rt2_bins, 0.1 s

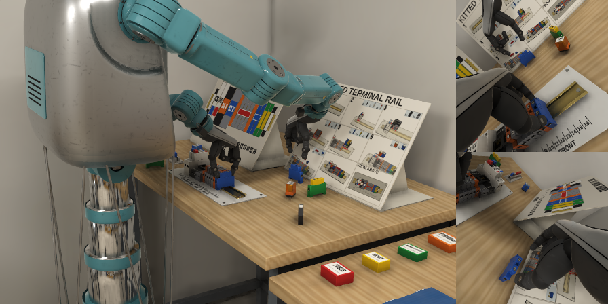R 546 -62 909, 0 0 -100, 3 100 0, 35, tips 15 13 124, 15 81 125, 6 44 74. L 326 -27 874, 1 0 -100, -100 0 -1, 19, tips 16 -23 124, 16 -70 125, 6 -45 63. Base. Camera -498 -1468 1402, 48 83 -27, 87 -50 0

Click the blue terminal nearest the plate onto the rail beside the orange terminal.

0 128 128 122 127 129 129 182 127 124 128 127 132 128 128 128 130 129 127 130 128 128 128 203 128 129 127 128 126 128 128 128 128 128 128 128
